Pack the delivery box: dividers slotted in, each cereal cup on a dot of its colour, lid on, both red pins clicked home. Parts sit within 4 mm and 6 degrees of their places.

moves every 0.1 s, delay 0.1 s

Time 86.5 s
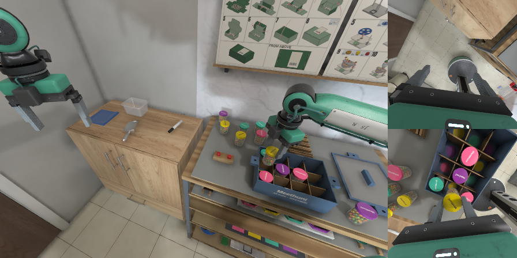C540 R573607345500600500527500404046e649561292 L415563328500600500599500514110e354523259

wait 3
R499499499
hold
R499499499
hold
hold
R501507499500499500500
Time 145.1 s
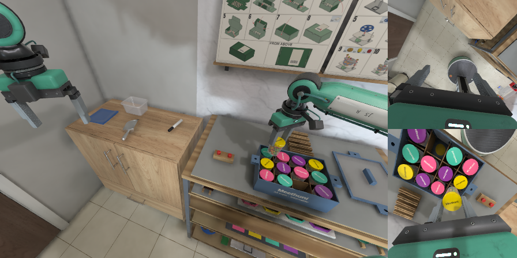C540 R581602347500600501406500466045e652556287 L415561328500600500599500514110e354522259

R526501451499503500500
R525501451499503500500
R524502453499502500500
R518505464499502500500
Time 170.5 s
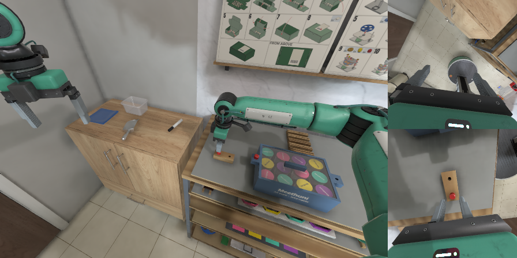C540 R529624366500600500467500406035e613562328 L415561327500600500599500514110e354522259

hold
hold
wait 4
R501508499
R501517499
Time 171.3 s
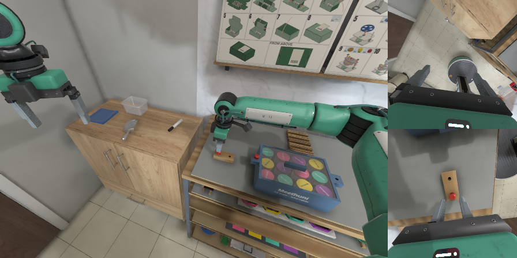C540 R529626366500600500467500406035e613563327 L415561327500600500599500514110e354522259

R501519499
R501516499
R501510499
hold
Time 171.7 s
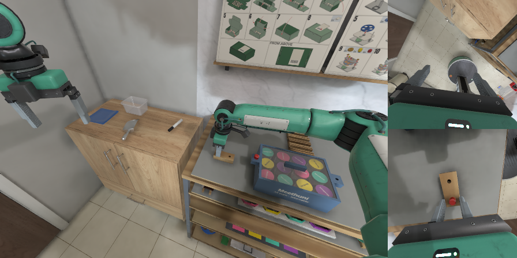C540 R529633366500600500467500406035e613567327 L415561327500600500599500514110e354522259

hold
R500499499500500500466
hold
hold
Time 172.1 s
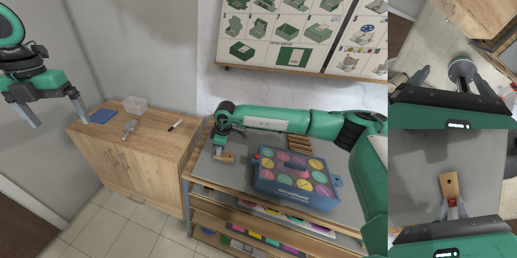C540 R529633366500600500467500406017e613567327 L415561327500600500599500514110e354522259

hold
R501497499
R501490499
R500480499
R500466499
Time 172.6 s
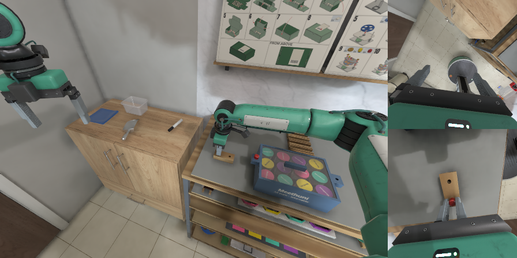C540 R529630366500600500467500406017e613565327 L415561327500600500599500514110e354522259

R500456498
R502451498
R507453496e504478497
R520466490e516482489
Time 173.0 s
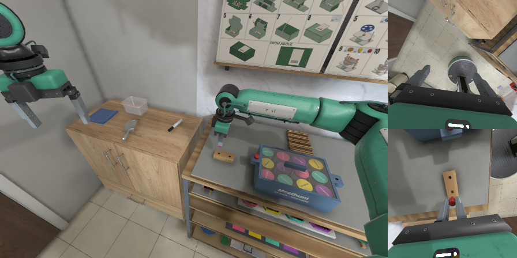C540 R530611366500600500467500406017e615556326 L415561327500600500599500514110e354522259

R534481484e529493480
R544493481e537501473
R549498479499501500500
R549500478
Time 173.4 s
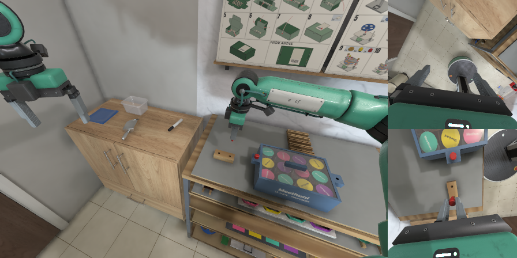C540 R545604360500600500467500406017e630554315 L415560327500600500599500514110e354522259

R549500478
R549499478
R548499478
R548500478
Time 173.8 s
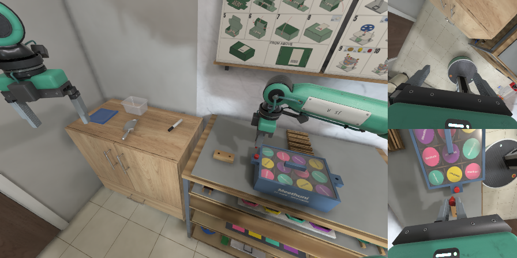C540 R564604352500600500466500406017e642556302 L415561327500600500599500514110e354522259

R549500478
R549499478
R548499478
R548499478
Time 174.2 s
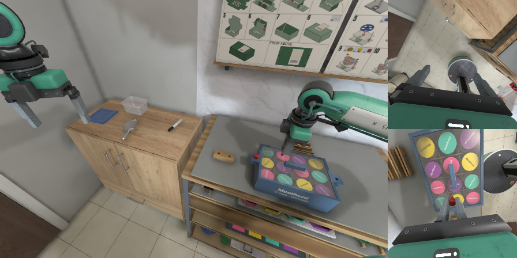C540 R588604342500600500466500406017e657558276 L415560328500600500599500514110e354522259

R548499478
R548499478500500500500
R548500478
R547501479
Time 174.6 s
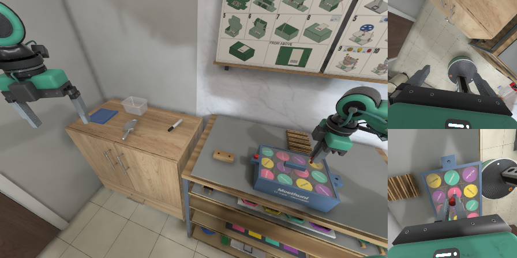C540 R610604333500600500466500406017e662560254 L415560328500600500599500514110e354522259

R542503481e503505463 Le500500501
R529509487
R515512493
R505509497
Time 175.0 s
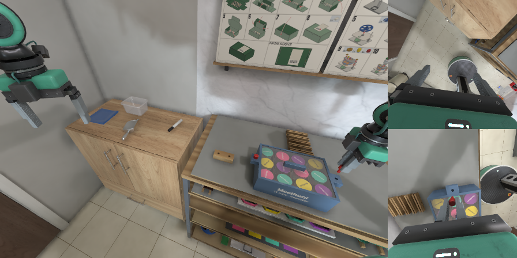C540 R625607327500600500466500406017e663561242 L415561328500600500599500514110e354522260

hold
hold
hold
hold
hold
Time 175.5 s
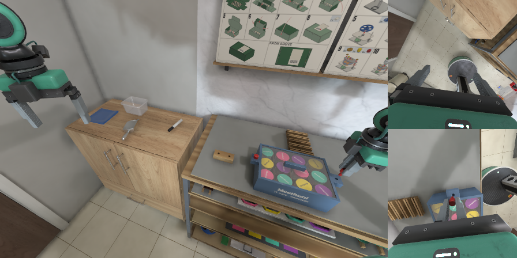C540 R626609326500600500466500406017e663561241 L415561328500600500599500514110e354522260

hold
hold
hold
R498499499
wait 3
R499500498
R499502498
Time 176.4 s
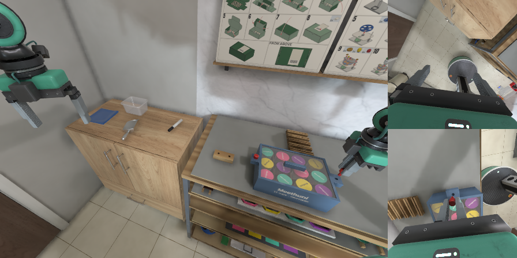C540 R626609326500600500466500406017e663561241 L415561328500600500599500514110e354522260

R499504498
R499504498
R499504498
R499505498
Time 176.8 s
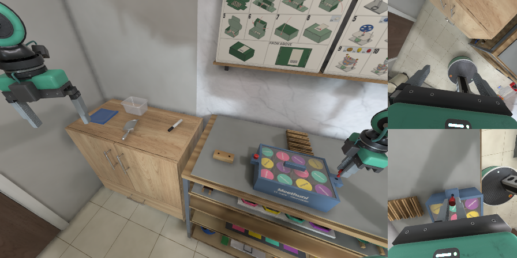C540 R625611326500600500466500406017e663561241 L415561328500600500599500514110e354522260

R499505498
R499505499
R499505499
R500504499
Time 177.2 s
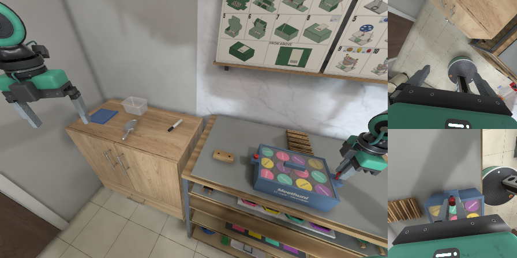C540 R625613326500600500466500406017e663561241 L415561328500600500599500514110e354522260

R499506499
R499508499
R499510499
R499513499
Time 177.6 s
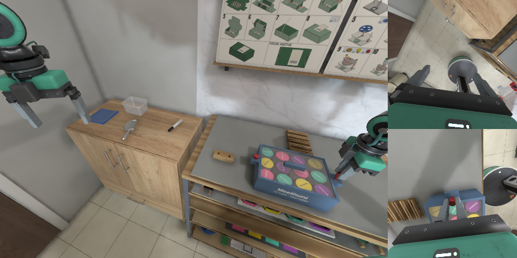C540 R626614326501600501466501406017e663561242 L415561328500600500599500514110e354522260

R499515499
R499517498
R500517498
R500509499
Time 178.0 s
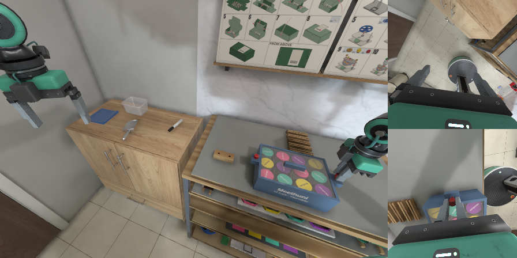C540 R625617326500600500466500406017e663561241 L415561328500600500599500514110e354522260

R500509499
R499509499
R499509499
hold
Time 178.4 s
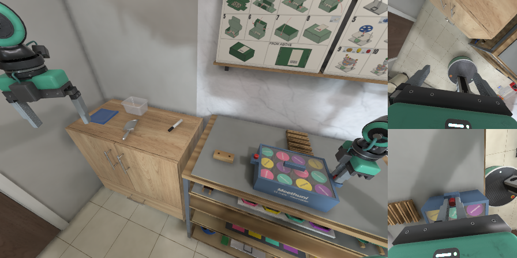C539 R625618326500600501466501406017e663561242 L415561328500600500599500514110e355522260

hold
R500503499
R500498498
R499497498
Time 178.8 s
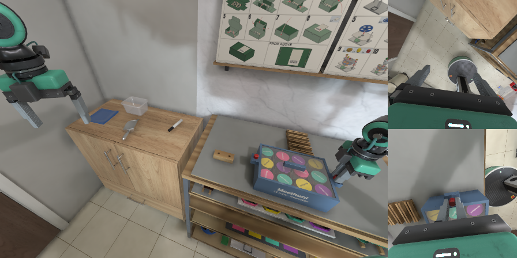C540 R625618326500600500466500406017e663560241 L415561328500600500599500514110e354522260

hold
hold
hold
R499497499
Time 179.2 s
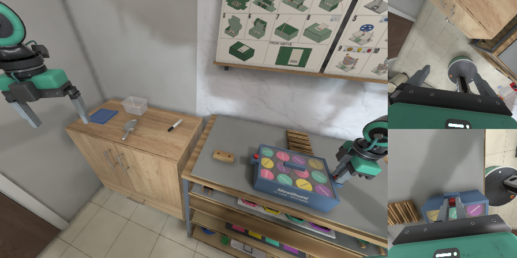C540 R625618326500600500466500406017e663560241 L415560328500600500599500514110e354522259

R499499499
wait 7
R499499499500500500519
hold
hold
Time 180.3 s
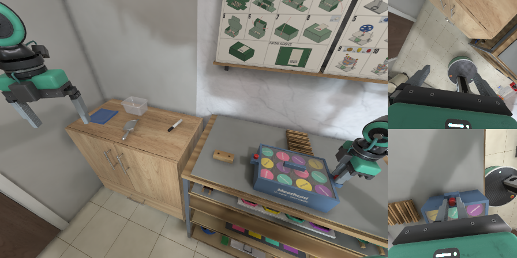C540 R625618326500600500466500406035e663560241 L415561328500600500599500514110e354522260

hold
hold
R500492499
R500481499
R500467499
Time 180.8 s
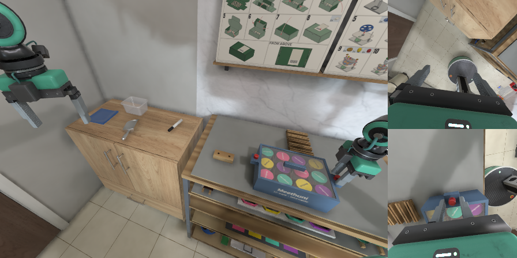C540 R625616326500600500466500406036e663560241 L415561328500600500599500514110e354522259

R501454498500500500525
R506448497
R513448494
R515457493
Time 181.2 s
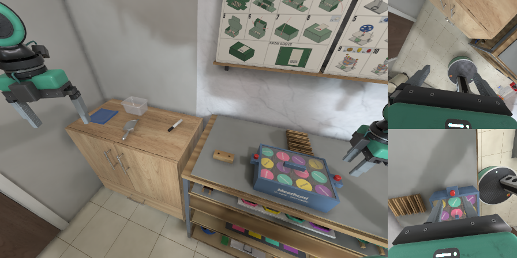C540 R627596325500600500466500406060e663560241 L415561328500600500599500514110e354522260

R513470494e499503503
R508483496
R503492498
hold
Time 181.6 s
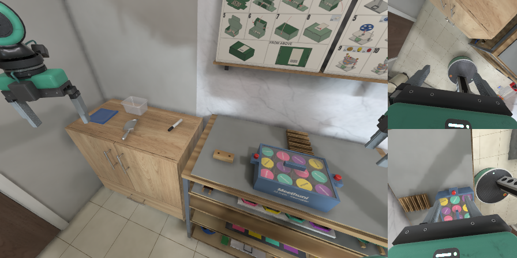C540 R632585323500600500466500406061e663561241 L415560328500600500599500515110e354522260

hold
hold
hold
hold
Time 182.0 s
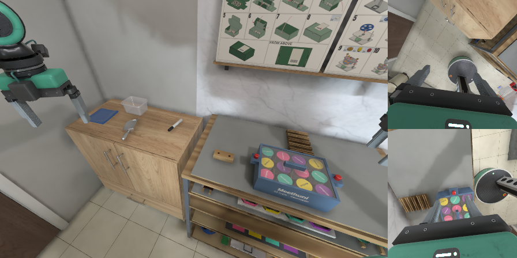C540 R632585323500600500466500406061e663561241 L415560328500600500599500514110e354522260

hold
hold
hold
hold
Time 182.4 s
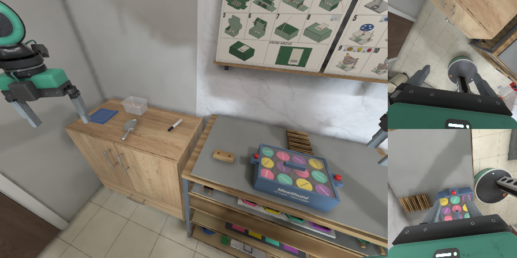C540 R632585323500600500466500406061e663561241 L415560328500600500599500514110e354522260

done
